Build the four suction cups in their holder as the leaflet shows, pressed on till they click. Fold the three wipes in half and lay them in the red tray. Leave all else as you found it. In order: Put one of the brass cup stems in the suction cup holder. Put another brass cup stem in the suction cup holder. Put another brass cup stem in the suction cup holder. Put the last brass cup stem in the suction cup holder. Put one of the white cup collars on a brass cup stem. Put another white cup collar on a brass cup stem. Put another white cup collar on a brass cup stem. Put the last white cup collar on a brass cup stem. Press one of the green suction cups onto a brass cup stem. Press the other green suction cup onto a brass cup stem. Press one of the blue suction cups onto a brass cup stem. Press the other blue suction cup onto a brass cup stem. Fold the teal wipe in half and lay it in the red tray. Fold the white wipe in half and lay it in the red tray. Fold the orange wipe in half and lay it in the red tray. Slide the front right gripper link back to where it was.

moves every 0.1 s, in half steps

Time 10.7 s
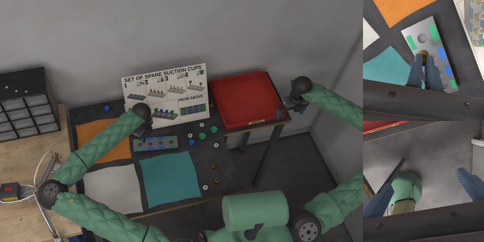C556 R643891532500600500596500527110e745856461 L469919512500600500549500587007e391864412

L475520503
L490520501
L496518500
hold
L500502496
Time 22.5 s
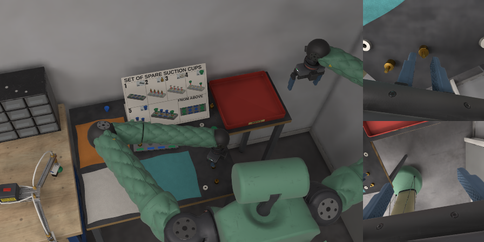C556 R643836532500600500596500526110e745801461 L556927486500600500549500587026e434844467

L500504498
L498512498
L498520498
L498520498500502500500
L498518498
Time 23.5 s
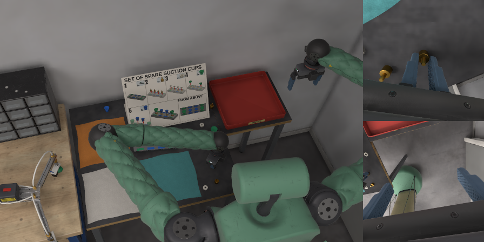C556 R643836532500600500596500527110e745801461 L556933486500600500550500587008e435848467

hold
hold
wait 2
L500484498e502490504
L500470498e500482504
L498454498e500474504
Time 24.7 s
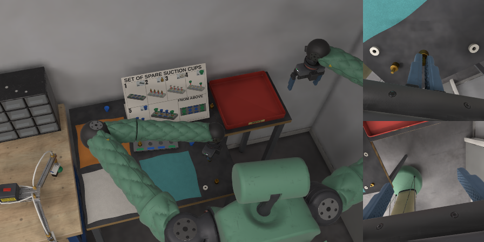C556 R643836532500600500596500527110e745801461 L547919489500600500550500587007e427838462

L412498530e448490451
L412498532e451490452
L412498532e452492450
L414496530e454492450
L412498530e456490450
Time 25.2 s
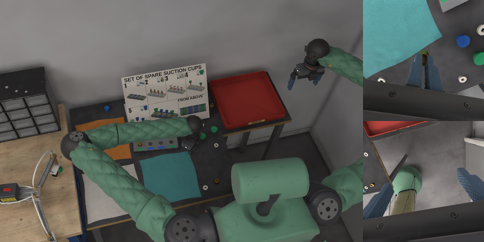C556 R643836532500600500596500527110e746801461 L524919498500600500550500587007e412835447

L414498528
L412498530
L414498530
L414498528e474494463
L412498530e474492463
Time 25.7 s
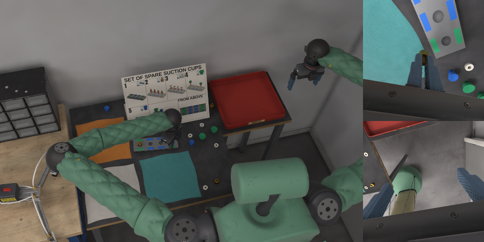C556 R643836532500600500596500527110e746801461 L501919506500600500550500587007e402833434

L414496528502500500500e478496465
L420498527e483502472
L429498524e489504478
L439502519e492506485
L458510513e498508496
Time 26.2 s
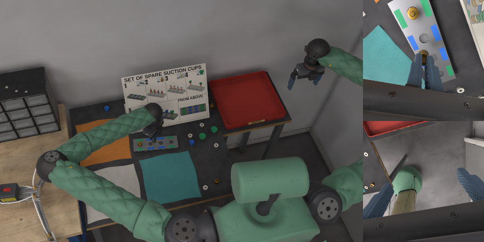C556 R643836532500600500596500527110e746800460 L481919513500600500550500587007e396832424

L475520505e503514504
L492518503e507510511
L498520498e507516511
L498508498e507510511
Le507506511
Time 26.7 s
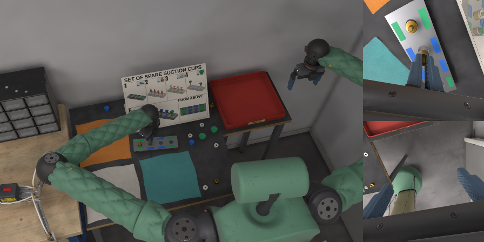C556 R643837533500600500596500527110e746801460 L478924514500600500550500587007e396834424

hold
hold
hold
L500502498
L500506498
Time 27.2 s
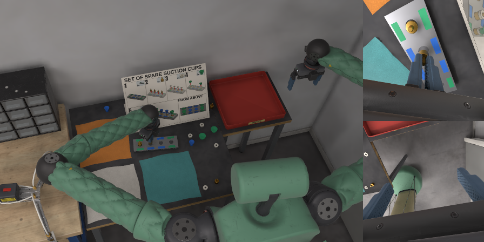C556 R643836532500600500596500527110e746801460 L478925514500600500550500587007e396834424

L500506498
L498506500
L498506498
L498504498
L498504498
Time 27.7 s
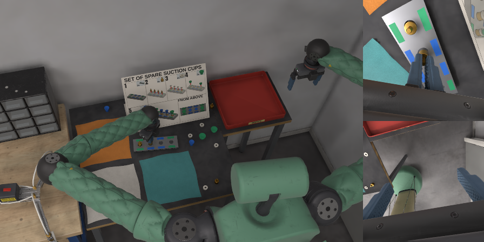C556 R643836532500600500596500527110e746801460 L478927515500600500550500587007e396835424

L498504498
L500504498
L500504498
L498504498
L498506498
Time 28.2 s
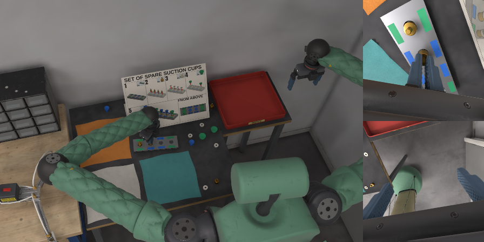C556 R643836532500600500596500527110e746801460 L478928515500600500550500587007e396836425

L498506498
L500504498
hold
hold
L498498496500500500519
hold
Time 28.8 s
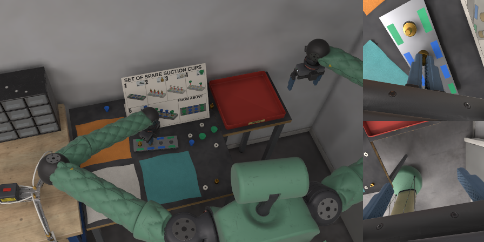C556 R643836532500600500596500527110e746801460 L478929514499600500550500587015e397837425

hold
L498494498
L498484498
L500474498
L502466496
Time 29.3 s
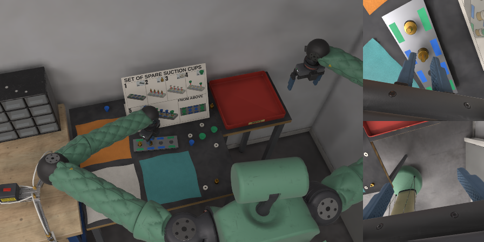C556 R643836532500600500596500527110e746801460 L478926515500600500550500587026e396836424

L509462491e501482506
L527466479500502500500
L546476469
L563488461500504500500
L572494454500506498500
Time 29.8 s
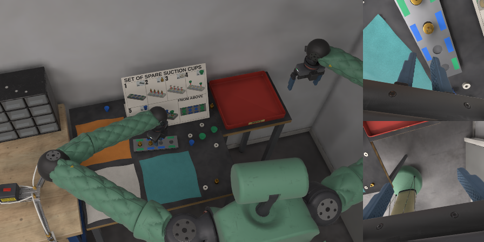C556 R643836532500600500596500526110e746801460 L490920508500600501552500586026e397833426

L577498449e522506535
L577500449500504500500
L579498449500506500500
L577498449
L577498449500504500500e531508546
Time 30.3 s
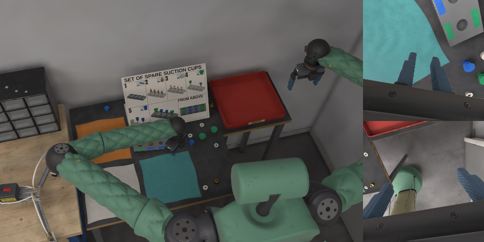C556 R643836532500600500596500527110e746801461 L510920495500600501555500584026e402835435

L579498449500506500500
L578496451500506500500
L578498451498506498500
L579498449e546514554
L577498449500504500500e550514556
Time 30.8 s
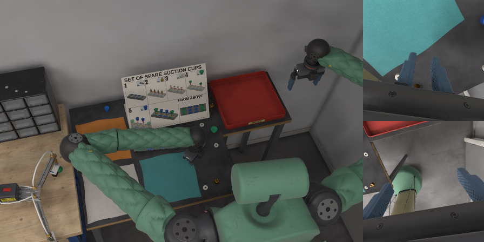C556 R643836533500600500596500526110e746801461 L532920482500600500559500581026e412837448

L577498449500506500500e557512559
L579498449500506500500
L579498449500504498500
L575500451500504498500
L566504456500504500500
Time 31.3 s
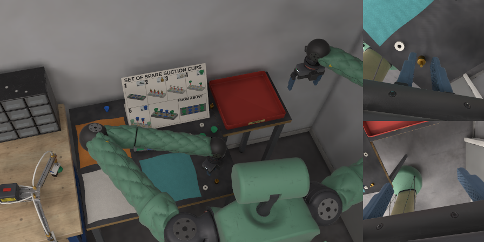C556 R643836533500600500596500526110e745801461 L553920470500600501563500578026e427841462

L553512464500504500500
L531526478
L514538488e519524510
L503540494e510522503
L498534498
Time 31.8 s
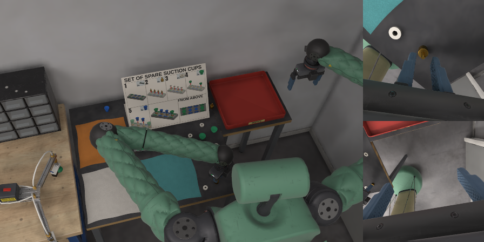C556 R643836532500600500596500527110e745801461 L559929466500600500564500577026e436848468

L498528498
L498518498
L500510498
hold
L498498498
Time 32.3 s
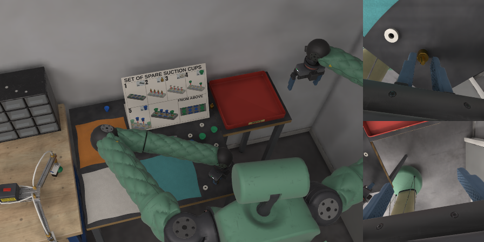C556 R643836532500600500596500526110e745801461 L559933466500600500564500577026e436851468

hold
hold
hold
L500498498500500500474
hold
hold
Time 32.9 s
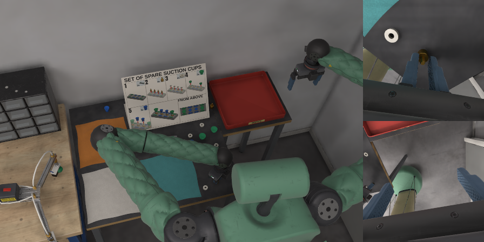C556 R643836532500600500596500527110e745801461 L559933466500600500564500577008e436851468

hold
hold
hold
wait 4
L498484498
L498470498
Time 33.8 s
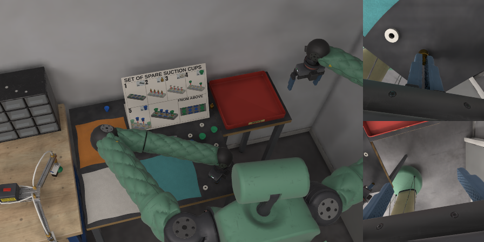C556 R643836532500600500596500527110e745801461 L559932466500600500564500577006e436851468

L498452498
L494444499e496466502
L480446512e479460491
L463456526500498500500e462464477
L443472539500496500500e450470464
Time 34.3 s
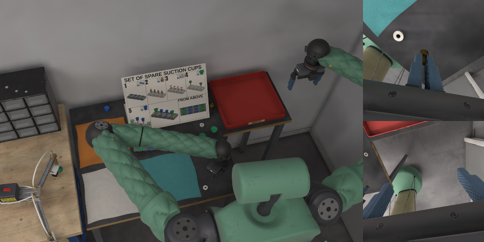C556 R643836532500600500596500527110e745801461 L555920469500600500563500578006e431842465

L430490548500494500500e445480455
L425498553500494500500e447486453
L423498553500494500500
L423498553500494500500
L425496553
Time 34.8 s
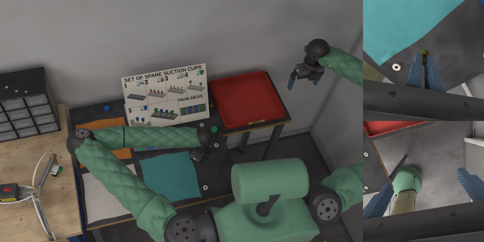C556 R643836532500600500596500527110e745801461 L536919483500600500559500581006e416837452

L423498555502496502500e461488459
L425498553502494502500e470486466
L423498555500494500500e474492467
L425498553500494500500e472496466
L425498553500494500500e477500471
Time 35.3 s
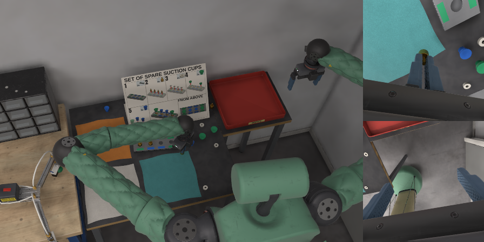C556 R643836532500600500596500527110e746801461 L515919498500600500555500584006e407834441

L425496553502494500500e483500476
L425496551502494500500e485496478
L430498548500496500500e492496487
L436500543500496500500
L449502536
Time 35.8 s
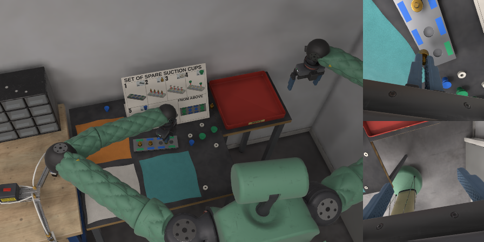C556 R643836532500600500596500527110e746801461 L496919512500600500551500586006e402833434

L465508524502498500500
L478518513
L492522503500498502500
L496518500
L498510498
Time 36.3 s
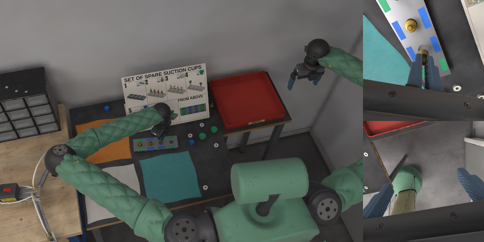C556 R643836532500600500596500527110e746801461 L491924516500600500550501587006e401835433

hold
hold
hold
L500498498500500498500
L500504498
L498508498
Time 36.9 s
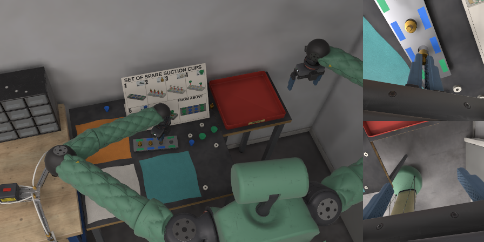C556 R643836532500600500596500527110e746801461 L491925516500600500550500587006e401836433

L498508496
L498506496
L500504496
L500504498
L498504498
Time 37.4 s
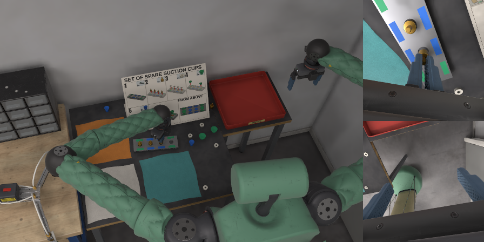C556 R643836532500600500596500527110e746801461 L491927516500600500550500587006e402837433

L498504498
L498504498
L498504498
L498504498
L500506498e505502509
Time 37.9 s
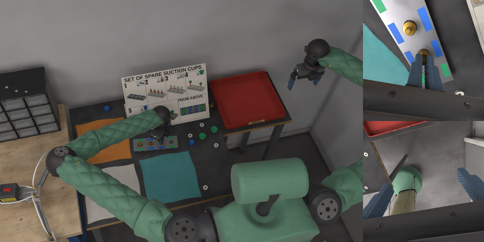C556 R643836532500600500596500527110e746801461 L491929516500600500550500587006e402838433

L500504498
hold
L500500498502500498500
hold
hold
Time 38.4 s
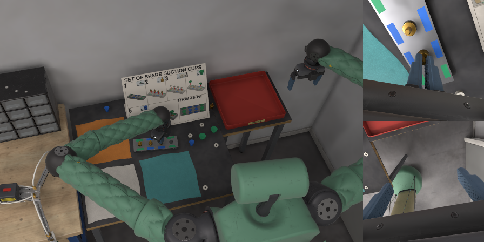C556 R643836532500600500596500527110e746801461 L491929516500600500550499587006e402838433

L500498498500500500519
hold
hold
L498494498
L498484498
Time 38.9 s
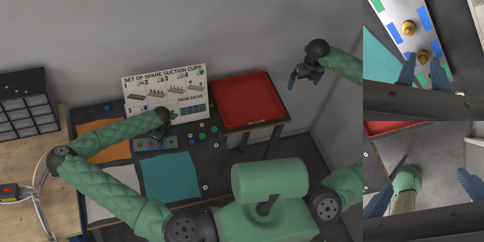C556 R643836533500600500596500526110e746801461 L491929516500600500550500587025e402838434

L498474498
L500462498
L504454498500498500500
L520456504500494502500e519480528
L539466513501488506500
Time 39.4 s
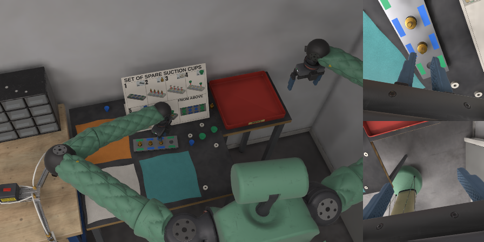C556 R643836532500600500596500526110e746801460 L493920517500600500548500588025e402834434

L562478522501484510500
L577492528501480512500
L585496529501476512500e577502592
L585496529503476512500e580496588
L583494528503476512500
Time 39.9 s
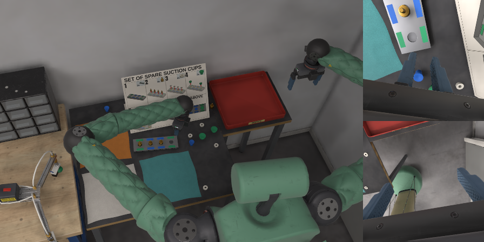C556 R643837533500600500596500527110e746801461 L513918524489599500530503595025e418832454

L583494526503476512500
L583494526503476512500
L583496526503478512500e598504574
L585496529503478510500e602504571
L585494529503478510500e607506567
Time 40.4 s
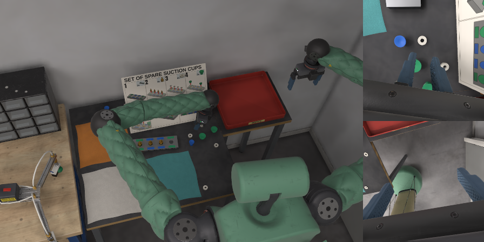C556 R643836533500600500596500527110e746800461 L536917533478598498508504600025e441831473

L581496526503478512500e604510559
L585492527503476512500e612506558
L583494526503476512500
L583496526503476512500
L577492532503478510500
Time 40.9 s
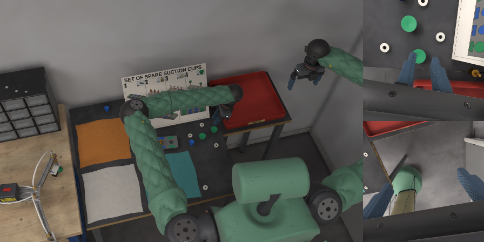C556 R643836533500600500596500526110e745801461 L559917541468594493486502599025e468832487

L568496535501482510500e609512533
L547498546501486508500
L527498558501490506500
L501502573502494502500
L486502581
